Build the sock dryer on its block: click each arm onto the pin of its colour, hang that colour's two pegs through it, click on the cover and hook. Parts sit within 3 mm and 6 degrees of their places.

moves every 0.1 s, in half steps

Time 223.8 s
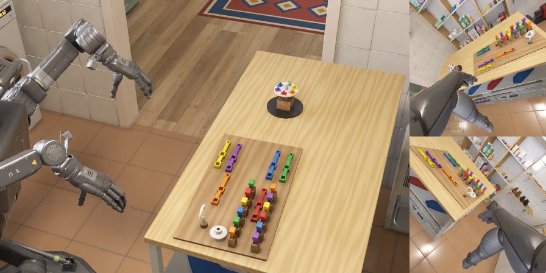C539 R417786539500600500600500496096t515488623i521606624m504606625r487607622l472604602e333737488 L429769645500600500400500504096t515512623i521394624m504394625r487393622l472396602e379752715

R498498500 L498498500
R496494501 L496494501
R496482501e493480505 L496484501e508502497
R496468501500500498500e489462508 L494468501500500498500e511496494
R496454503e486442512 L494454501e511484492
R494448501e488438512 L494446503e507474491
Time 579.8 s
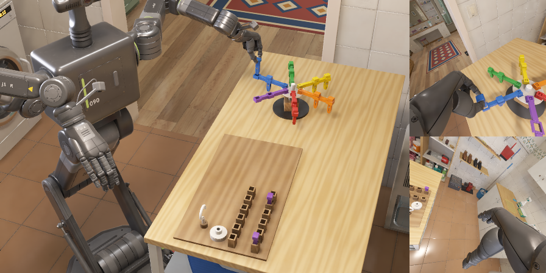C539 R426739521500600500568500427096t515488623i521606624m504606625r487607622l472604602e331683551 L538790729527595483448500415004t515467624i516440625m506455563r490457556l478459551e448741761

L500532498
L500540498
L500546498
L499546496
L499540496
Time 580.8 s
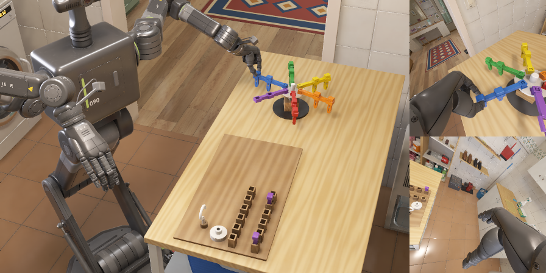C539 R426739521500600500568500427096t515488623i521606624m504606625r487607622l472604602e331683551 L538804729527595484448500415004t515467624i516440625m506455563r490457556l478459551e449743761

hold
Lt501494498i501506498
L500496498t499500500i500501500
L500492498t500501500i500499500
L499486496t500501500i500498500
L499472494t501502500i500498500
L500458488500502500500t501503500i500497500
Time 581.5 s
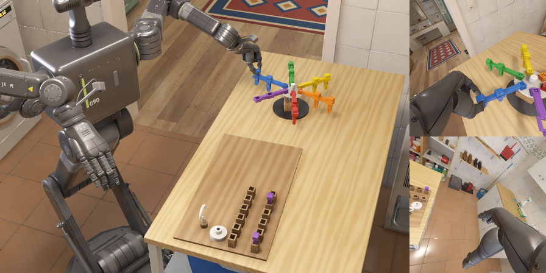C539 R426739521500600500568500427096t515488623i521606624m504606625r487607622l472604602e331683551 L538801729527595484448500415008t515470624i516437625m506455563r490457556l478459551e449743761

L501456459500508502500t500506500i499494500m500501504r500502504l500500502
L502466425502514502500i500494500l500501503
L504484388503522504500t500504500i500496500m500501508r500502507l501502506
L504498366505526505500i500498500m500500505r500500504e596504482
L504506349505532507500m500499504r500500504l500500503
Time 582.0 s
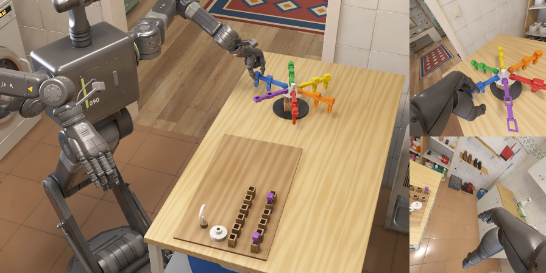C539 R426739521500600500568500427096t515488623i521606624m504606625r487607622l472604602e331683551 L538796708522596482436500423017t515475624i515431625m507456570r490459563l479461557e461741759

L505508343505536507500m500500502l500500502
L505508343505540505500m500501503r500500502
L502508342507542505500m500500502r500500502
L501508344507542505500m500500502l500500501
L503508343509542507500r500501501
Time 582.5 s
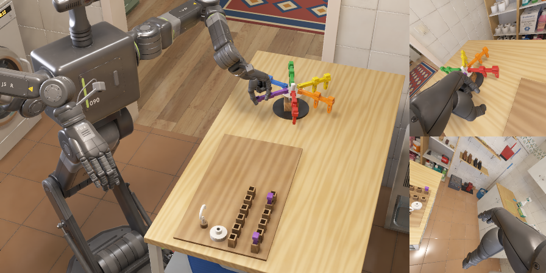C539 R426739521500600500568500427096t515488623i521606624m504606625r487607622l472604602e331683551 L538798671511598482415500448017t515476624i515430625m507457574r490459565l478461559e491741745

L504506341509544507500
L504506339509546505500
L502508342509546503500
L501508344509544503500e577500376
L501506344509544503500e564498370
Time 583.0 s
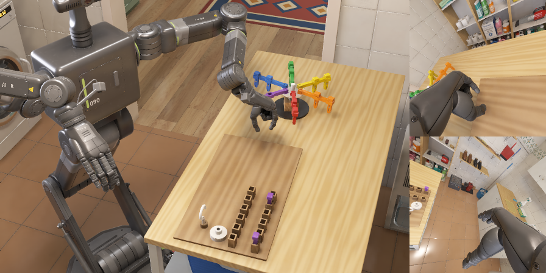C539 R426740521500600500568500427096t515488623i521606624m504606625r487607622l472604602e331683551 L538801635502599488402500482017t515476624i515430625m507457574r490460566l478460559e514741717

L501506344508544501500e553492364
Re500506498 L498506342508542501500e541496366
L501508344508540499500e529498366
L499506348508536499500
L501508356506534499500
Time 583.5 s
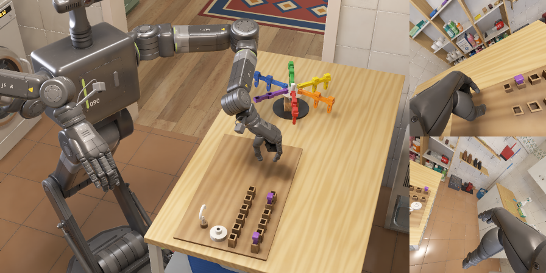C539 R426739521500600500568500427096t515488623i521606624m504606625r487607622l472604602e331684551 L538803598499600496401499514017t515476624i515430625m507457574r490460566l478460559e523740685

L499506370506530499500
L500506387504524497500
L499510405502520498500
L500516425502514498500e487508433
L500524453500510498500e490508453
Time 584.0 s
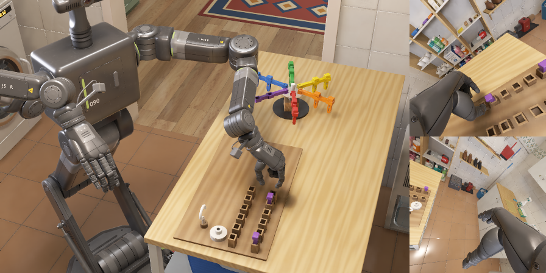C539 R426740520500600500568500427096t515488623i521606624m504606625r487607622l472604602e331684551 L538806574499600500405499531017t515476624i515430625m507457574r490460566l478460559e521742662

L502528475
L501522494
hold
L501498504500500500500
hold
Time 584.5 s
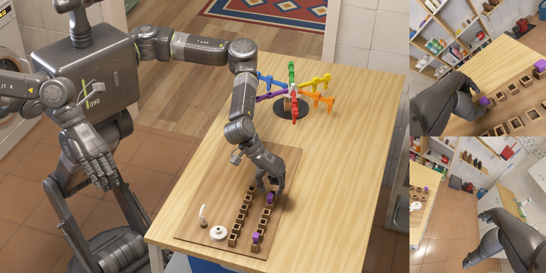C539 R426740520500600500568500427096t515488623i521606624m504606625r487607622l472604602e331684551 L538809572499600499406500533017t515476624i515430625m507457574r490460566l478460559e521744658

hold
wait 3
L499498506
L497498509
hold
hold
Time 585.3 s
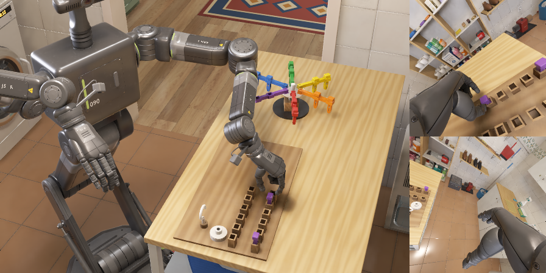C539 R426740520500600500568500427096t515488623i521606624m504606625r487607622l472604602e331684551 L538809573499600499406500533017t515476624i515430625m507457574r490460566l478460559e521744659

hold
L500512500500498500500t500497500i500504500
L500526498500496502500t500496500i500505500
L500528500t500496500i500505500
L500516502t500496500i500506500
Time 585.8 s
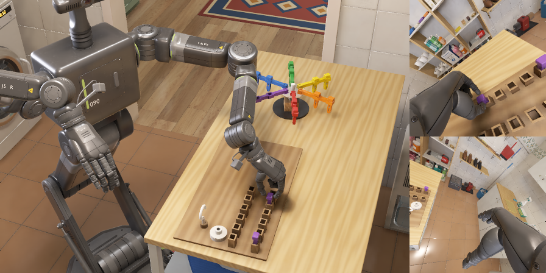C539 R426740520500600500568500427096t515488623i521606624m504606625r487607622l472604602e331684551 L538814572498600500405499531011t515472624i515435626m507457574r490460566l478460559e520746658

L498506502t500496500i500505500
L498500502i501506500
Lt500497500i501506500
L498494502t500499500i500503499
L500478502t501494498i501506497m500500499r500500499
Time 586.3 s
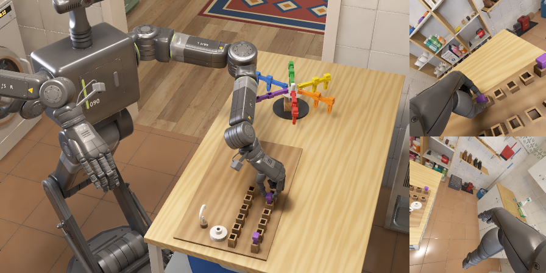C539 R426740520500600500568500427096t515488623i521606624m504606625r487607622l472604602e331684551 L538814572498600500405499531006t515470625i516441626m507457574r490460566l478460559e520746658

L498458502t501488497i502510496m500500497r500500497l501500497
L499434506t501487496i502511496
L499422518500502500500i502511496m500500497r500500497e506460523
Re500496502 L505426554498508500500i501512496m500500497r500500497l501499498e512460563
L507442594498514500500m500500497l501499498
